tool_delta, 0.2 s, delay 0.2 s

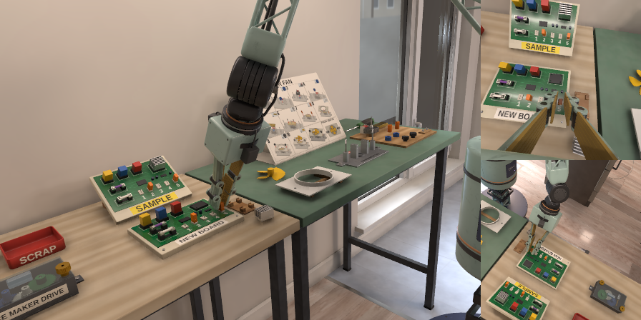R -86 392 897, -30 88 36, 76 0 65, 18. Base. Camera 446, -3 31 95, 100 8 0

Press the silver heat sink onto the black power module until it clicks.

R484523453496500507537 B500500500
